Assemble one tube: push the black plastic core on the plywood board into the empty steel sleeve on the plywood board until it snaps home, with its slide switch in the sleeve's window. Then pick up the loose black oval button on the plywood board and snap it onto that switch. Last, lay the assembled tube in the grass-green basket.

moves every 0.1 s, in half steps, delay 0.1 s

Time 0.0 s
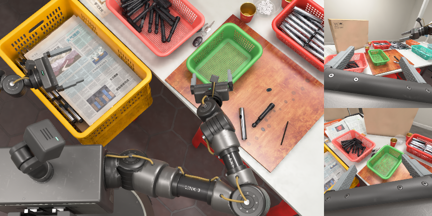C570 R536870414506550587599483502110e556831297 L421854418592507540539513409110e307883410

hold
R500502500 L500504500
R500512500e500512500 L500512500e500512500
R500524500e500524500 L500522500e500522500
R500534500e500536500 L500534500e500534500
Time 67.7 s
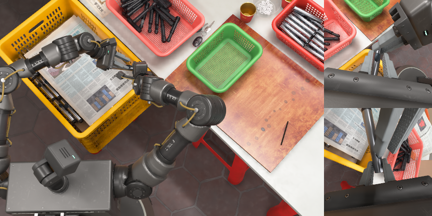C570 R462923445473570566508433574022e528845371 L456914445568573494485505401023e355865409

L490478500
L493484499
hold
hold
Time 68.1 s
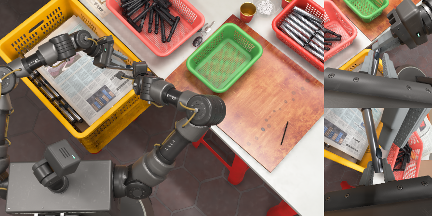C570 R462923445473570566508433574022e528845371 L454910445568573494485505401023e354863408

hold
R506500502499504502500e504506501 L496492499
R515500504498508503500e513514500 L491482498
R528502507498516506500e521524499 L484464501
R539502508497522510500e522522494 L479452501
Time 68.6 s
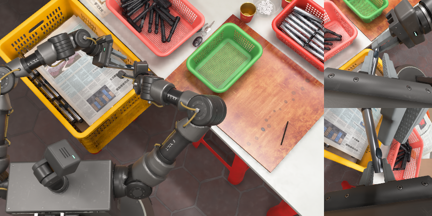C570 R464924446474570566511434575022e530847371 L453908445568573494485505401023e353861408

R553504511495530514500e523518490 L473444502
R559504513495534514500 L473448499
R562508515493536515500 L478458498
R562508515493534515500 L487472500
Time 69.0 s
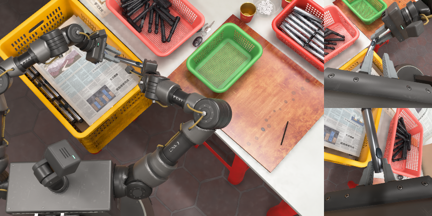C570 R475925448482571568533439572022e534850369 L448897445569573494485505401023e349856405

R563508514493534515500 L494486501
R563506514493534515500
R563506514493536515500
R563506514493536515500
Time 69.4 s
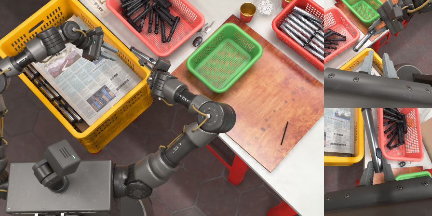C570 R487926451490573568555447565022e537852366 L447895445568573494485505401023e349855404

R563506514495536514500
R561506512495536514500
R561506512493534515500 L500500500
R561506512493534515500
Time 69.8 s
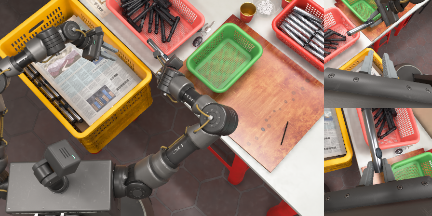C570 R500928454500576565575457550022e539854365 L447895445568573494485505401023e349855404

R563508511493536515500e510514500
R564508512493536515500
R561508512495536516500
R561506512495536514500
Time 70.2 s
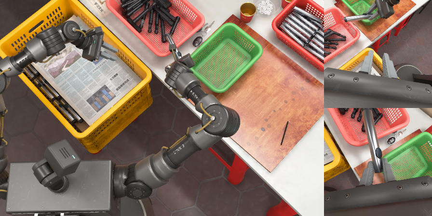C570 R513929457506579561589468532022e541856365 L447895445568573494485505401023e349855404

R560506511495534514500
R561506512493534515500
R561508512493536515500
R563508511493536515500
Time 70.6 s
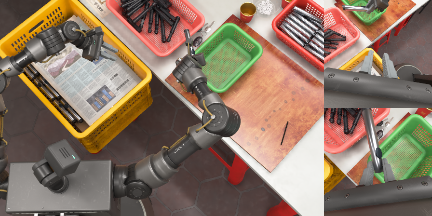C570 R525931459512583555597479510022e541857367 L447895445568573494485505401023e349855404

R560506511495536514500
R558506510495534514500
R560506511495534514500
R561508510493534515500
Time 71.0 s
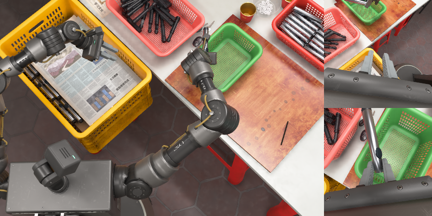C570 R537933461516587547599489487022e540859371 L447895445568573494485505401023e349855404

R558510510495534514500
R554512509495534514500
R544518509497526510500
R532522507497520508500
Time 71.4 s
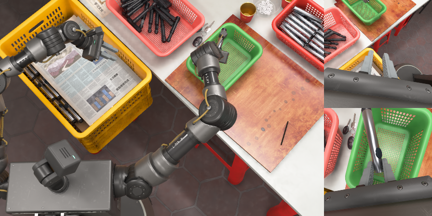C570 R549935463517590539593498464022e538861376 L447895445568573494485505401023e349855404

R520524503499512504500
R509518502500506503500
hold
R500502500
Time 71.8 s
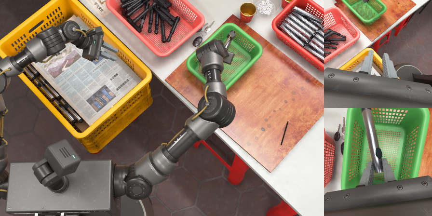C570 R552940464517591537591501458022e538864377 L447895445568573494485505401023e349855404

hold
hold
hold
R498506499
R498516499
